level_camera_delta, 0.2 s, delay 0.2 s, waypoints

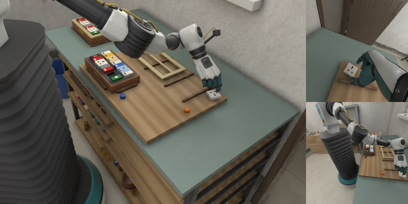R 269 657 838, 23 97 12, 45 1 -89, 33, tips 15 14 124, 15 80 125, 7 44 74, -10 41 66, -21 39 60. Base. Camera 743, 3 67 74, 100 -4 0

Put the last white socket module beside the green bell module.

R512504495501515495501t500500500i500500500m500500500r500500499l500500500 B501499500
